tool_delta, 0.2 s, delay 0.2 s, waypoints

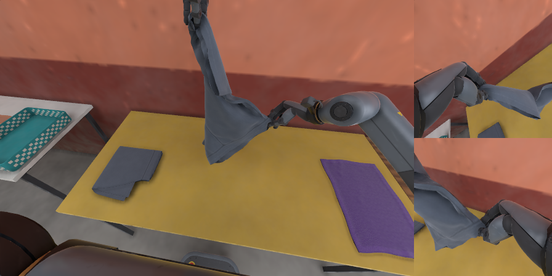R 228 379 399, -51 86 6, 10 0 99, 0, tips 18 46 120, 25 59 124, 6 57 124, -13 53 121. L -22 89 456, 0 100 0, -19 0 -98, 0, tips 16 -43 122, 24 -58 125, 6 -56 124, -13 -51 121. Base. Head 9 49. Camera 962, 0 75 66, 100 0 0

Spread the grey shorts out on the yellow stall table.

R492507439500488502500t503519491i499483493m500492496r500500500 L491499499500500522500t504477489i498520491m500508496r500500500 B500500500 E505497
